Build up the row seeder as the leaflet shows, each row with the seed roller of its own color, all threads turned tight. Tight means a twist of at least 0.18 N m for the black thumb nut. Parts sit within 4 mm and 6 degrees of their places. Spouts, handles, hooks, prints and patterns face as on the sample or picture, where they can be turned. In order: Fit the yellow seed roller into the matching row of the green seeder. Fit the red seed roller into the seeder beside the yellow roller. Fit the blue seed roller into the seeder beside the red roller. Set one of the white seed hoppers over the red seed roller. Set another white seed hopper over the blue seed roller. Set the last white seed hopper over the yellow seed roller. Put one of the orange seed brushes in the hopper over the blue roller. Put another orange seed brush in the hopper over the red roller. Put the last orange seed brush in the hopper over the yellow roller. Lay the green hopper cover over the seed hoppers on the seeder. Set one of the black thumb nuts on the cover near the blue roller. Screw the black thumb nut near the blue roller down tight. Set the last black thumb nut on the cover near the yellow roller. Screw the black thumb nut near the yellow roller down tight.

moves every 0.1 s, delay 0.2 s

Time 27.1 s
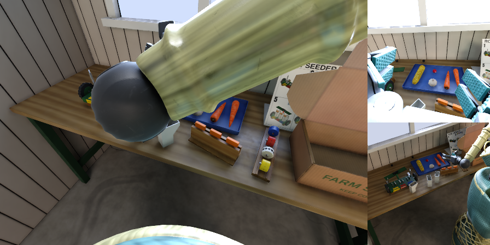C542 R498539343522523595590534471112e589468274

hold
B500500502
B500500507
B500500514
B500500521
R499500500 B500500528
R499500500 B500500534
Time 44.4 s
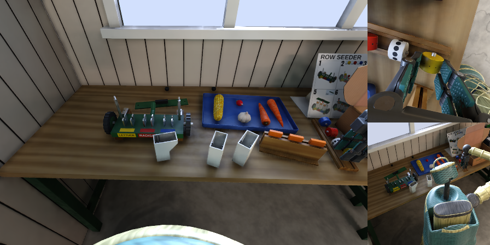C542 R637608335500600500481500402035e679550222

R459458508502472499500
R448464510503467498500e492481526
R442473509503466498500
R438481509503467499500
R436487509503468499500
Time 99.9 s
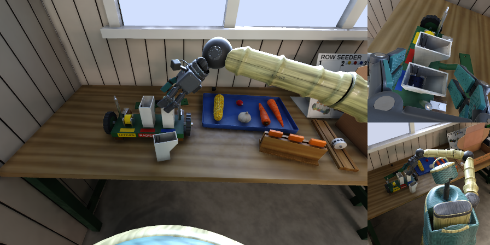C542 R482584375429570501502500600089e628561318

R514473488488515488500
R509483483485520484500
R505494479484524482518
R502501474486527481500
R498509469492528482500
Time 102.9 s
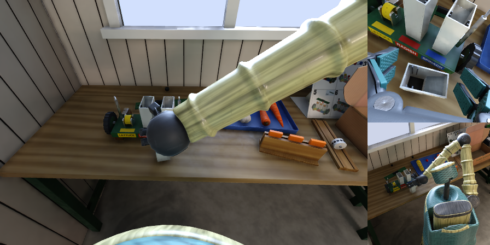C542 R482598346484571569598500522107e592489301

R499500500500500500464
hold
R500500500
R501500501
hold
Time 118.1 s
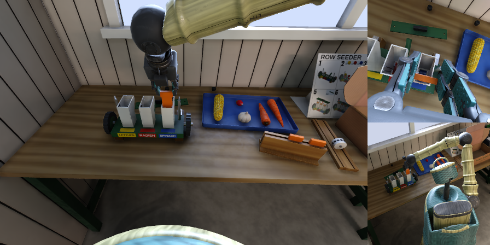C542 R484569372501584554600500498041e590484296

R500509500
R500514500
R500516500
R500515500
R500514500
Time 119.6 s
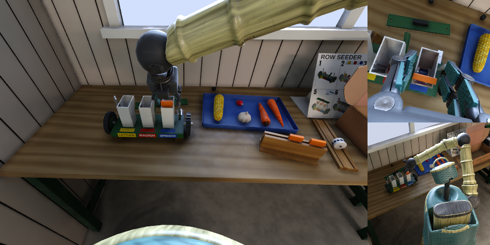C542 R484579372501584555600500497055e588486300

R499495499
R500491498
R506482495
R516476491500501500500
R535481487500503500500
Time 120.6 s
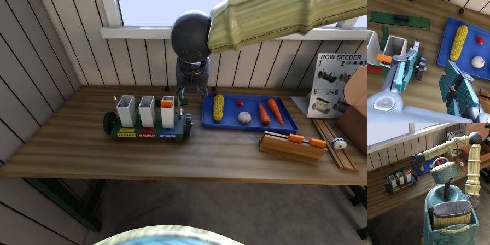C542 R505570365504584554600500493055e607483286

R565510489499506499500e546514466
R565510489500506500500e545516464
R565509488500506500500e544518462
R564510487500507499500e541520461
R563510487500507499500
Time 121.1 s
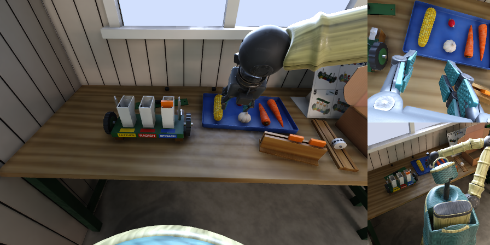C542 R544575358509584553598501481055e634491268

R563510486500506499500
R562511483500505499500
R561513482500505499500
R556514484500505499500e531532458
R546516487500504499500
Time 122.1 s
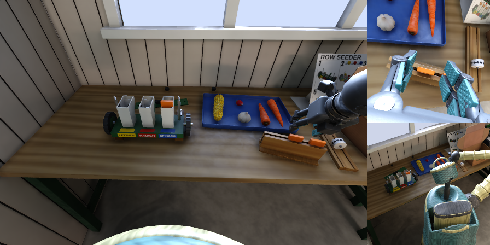C542 R596588345518584552594500467055e666517229

hold
hold
R499500501
R499500501
R499500501
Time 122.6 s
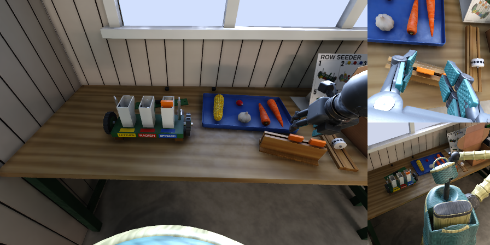C542 R596588345518584551594500466055e666517229

R499500501
hold
hold
hold
R501505502
R501511505500499500500
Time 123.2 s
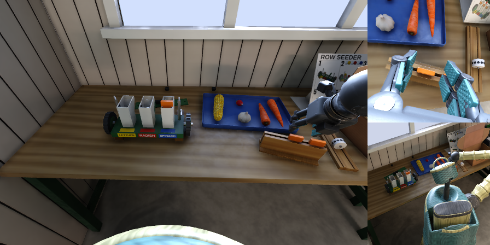C542 R596588345518584551594500466055e666517229

R502516506
R503518506
R502516506
R501513505
R501509504
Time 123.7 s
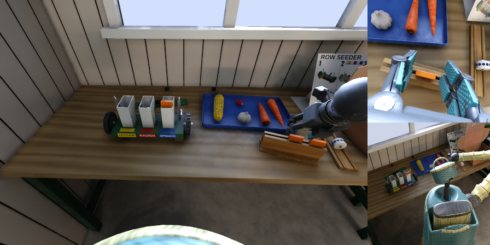C542 R597594347518584551594500467055e667519232

R500505502
hold
hold
R499500500500499500479
hold
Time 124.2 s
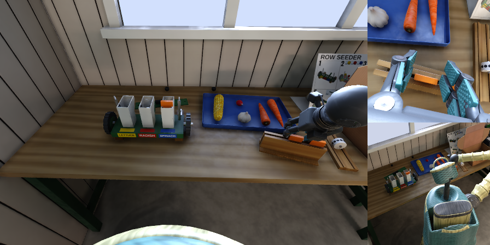C542 R597599349518584552594500467055e667520235

R500500501
hold
R500500500
hold
hold
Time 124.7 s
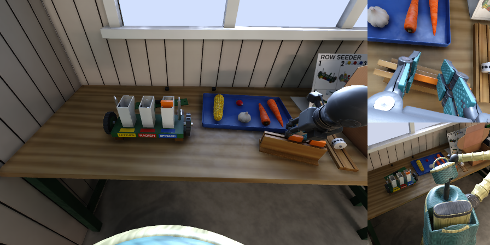C542 R597599349517584552595500468042e667520234

R500500500
hold
R500500499
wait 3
R500498500
R500494500
R500487500
R499479500
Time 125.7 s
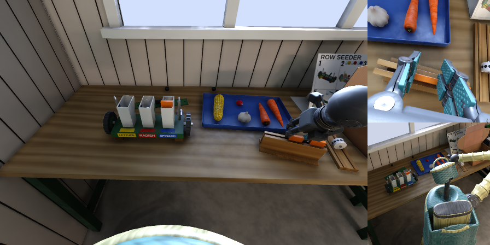C542 R597599349517584552595500468042e667521234

R499470500
R496463500e494488494
R483461503e489481504
R467465505500499499500e482473516
R452473507499497499500
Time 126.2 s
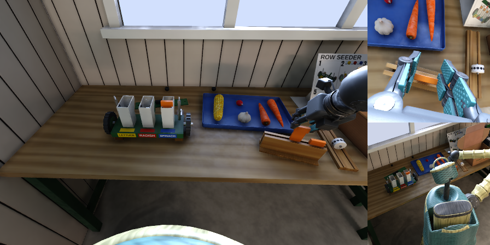C542 R597586349517584552595500468042e666516230

R443480508499496500500
R440484509500496500500
R439485508500496500500
R439485507500496501500e466474534
R440484507500496501500e465478533
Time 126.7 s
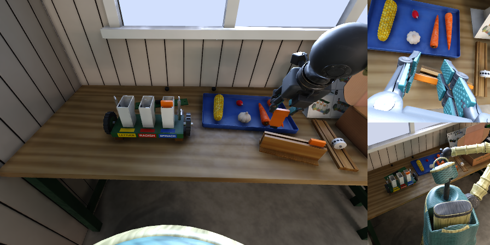C542 R572572353516584552596499472042e651499245

R440484508500495501500
R439484507500495500500
R439484507500495500500
R440484507500495500500
R440485509500495501500
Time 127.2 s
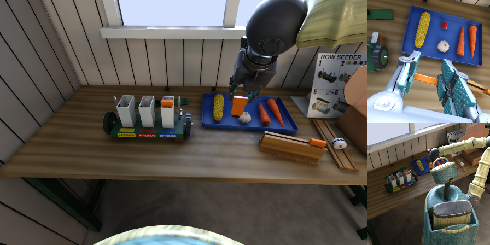C542 R542564356512584552598499479042e630485263

R440487509501495501500e459490528
R440489511501495500500
R441492512500495500500
R440495514501496501500
R441498515501496501500
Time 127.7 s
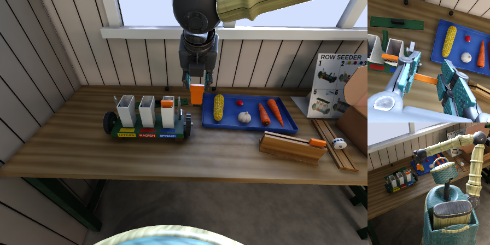C542 R506556361507584553599499488042e606477278

R443503516501496500500
R446507517501496500500
R456512515
R468515511501498501500
R481516507
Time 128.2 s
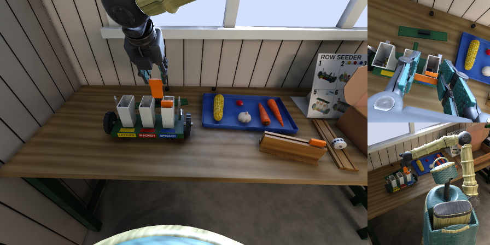C542 R477556368504584554600499495042e579476292

R492515504
R498512501
R500507500
hold
R501500500
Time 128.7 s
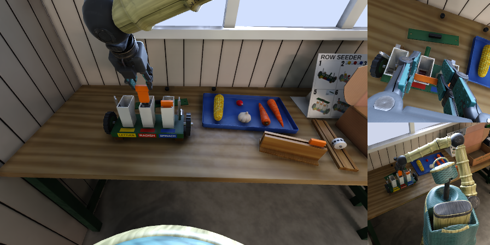C542 R464564373502584554600500497042e570479298

hold
R501500500
hold
R501502500
R501505500
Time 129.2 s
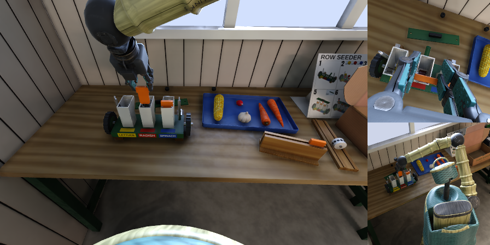C542 R464565373502584554600500497042e570479298

R500507500
R500507500
R500506500
R500505500
hold
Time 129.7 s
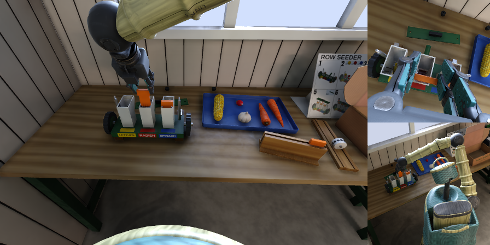C542 R465568373502584555600500497042e570480299

hold
hold
hold
R500505500
R500510500
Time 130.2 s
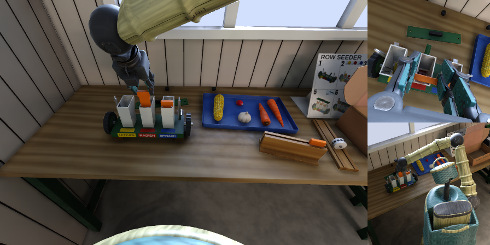C542 R465569373502584555600500497042e569480299

R500514500
R500515500
R500515500
R500514500
R500511499
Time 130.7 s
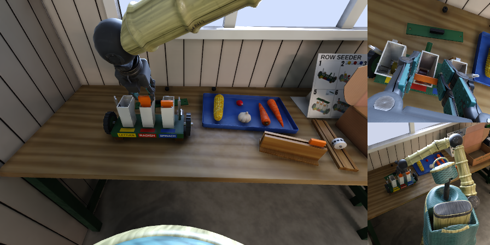C542 R465574373502584555600500497042e568481301

R500507500500499500500
hold
hold
R502502500500500499513
hold
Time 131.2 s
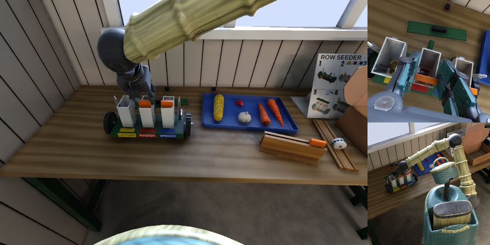C542 R464579373500584555600501498042e568483302

hold
hold
R499499500
R499496499
R500491498
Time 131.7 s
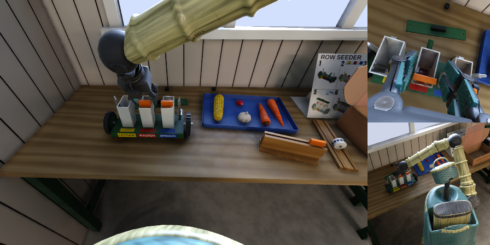C542 R465579373501584555600500498055e568483302

R505481495
R513475492499501500518
R532479489499502500500
R551488487499503500500
R561496487499503501500
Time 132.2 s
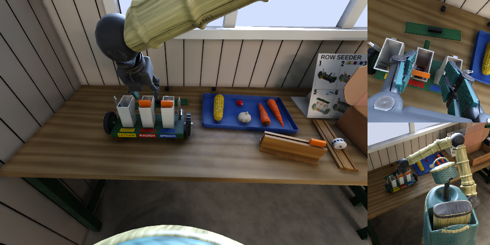C542 R469571370502584554600500497061e572480299

R562500488499503500500
R561503490499504500500
R562504491499504500500
R563505491500504500500e551509474
R563506491500505499500e549511473
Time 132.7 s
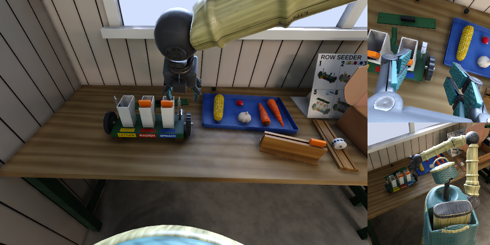C542 R501570364504585553600501491073e599479286

R562506492499505499500
R563506493499505499500
R563506493500504499500
R561506492500504500500
R561507491500505500500
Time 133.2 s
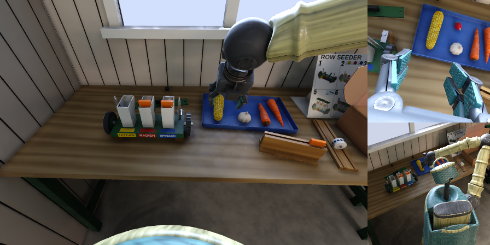C542 R532572360508585552599501484073e625485270

R562507490500505499500
R561507488500505499500e538524461
R561507487500504499500e538527459
R560508485500504499500e535528457
R559509483500504499500e532530455
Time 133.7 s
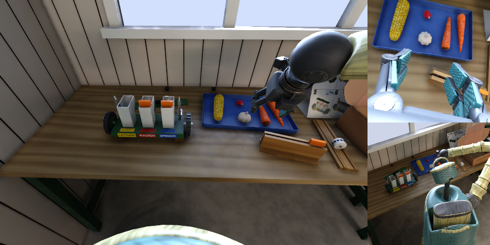C542 R566576354512585552597501476073e648497249

R558511480500504499500e530534453
R557513479501504499500
R551515480501504499500
R543516482500503499500
R527514489500502499500
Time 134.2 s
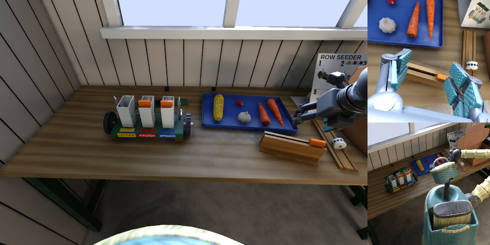C542 R601583343516584552595501469073e666515224

R513510496500502499500
R504505500
hold
hold
hold
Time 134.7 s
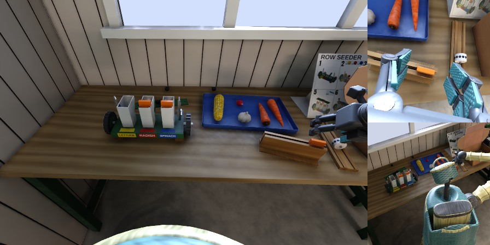C542 R611589339518584551594500466073e671525213

R499500501
hold
R500502502
R501507504500499500500
R502513507
R502516508
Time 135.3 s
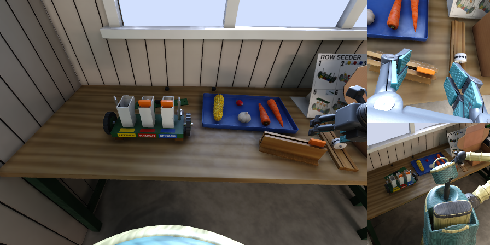C542 R611589340519584551594500466073e671525213

R502516507
R501514506
R501511504
R501507502
R501503500
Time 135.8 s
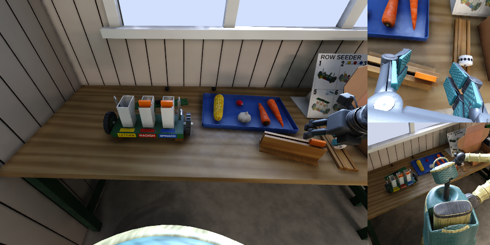C542 R613596343518584551594500467073e672526217

R499501500
hold
hold
R500500500500500500461
hold
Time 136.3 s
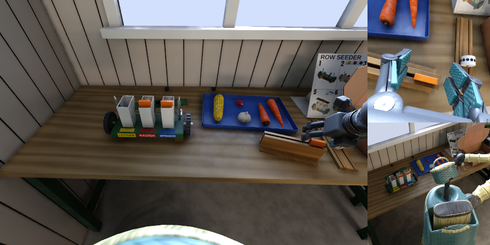C542 R613599344518584551594500467073e672527218

hold
hold
hold
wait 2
R500500500500500500490
hold
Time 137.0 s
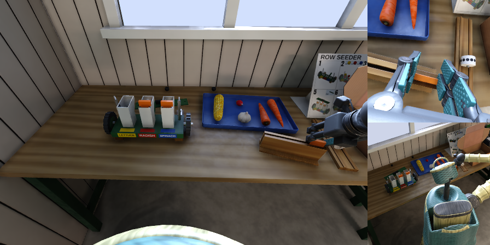C542 R613599344518584551594500467042e672527218

hold
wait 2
R500497500
R500493500
R499486500
R499479500
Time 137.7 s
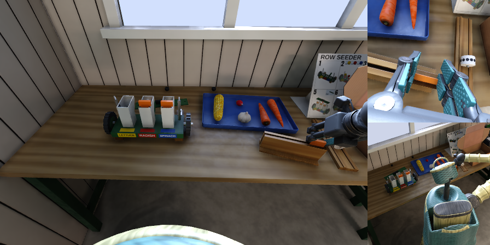C542 R613599344518584551594500467041e672527218

R499468500e497493494
R496460501
R479462504500499500500
R460467507500498500500
R446476508499497499500
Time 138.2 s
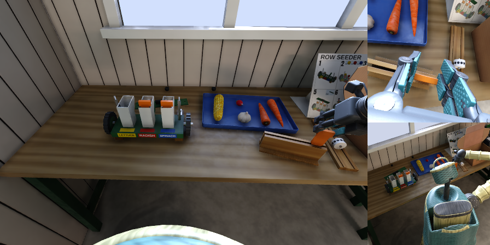C542 R612585344518584551594500467041e670523216

R439483509499497500500
R437487509500497501500e472465540
R436488509500497501500e470468541
R437489508500496500500
R437489509500496500500
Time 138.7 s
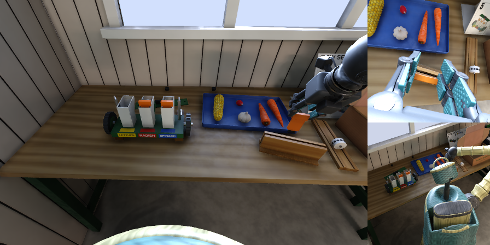C542 R585573348516584552596500471041e657503232

R436488509500496501500
R436487509500496501500
R437487508500496501500
R438487508500496501500e459481533
R438486508500496501500e458483532
